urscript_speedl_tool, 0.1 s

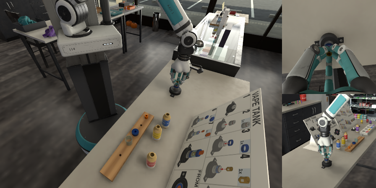R 218 479 612, 0 100 0, -100 0 7, 11, tips 0 -12 147, 12 -4 147, 8 11 146, -8 11 147, -12 -4 146. Camera 1434, 1 69 73, 100 -1 0

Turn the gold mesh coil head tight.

speedl(in_tool([-0.001, 0.000, 0.000, 0.00, 0.00, 0.00]), a=5)
rq_move(255)
set_thumb([0.000, -0.035, 0.024])
set_index([0.061, -0.019, 0.040])
set_middle([0.025, 0.048, 0.032])
set_ring([-0.040, 0.050, 0.032])
set_little([-0.042, -0.012, 0.029])
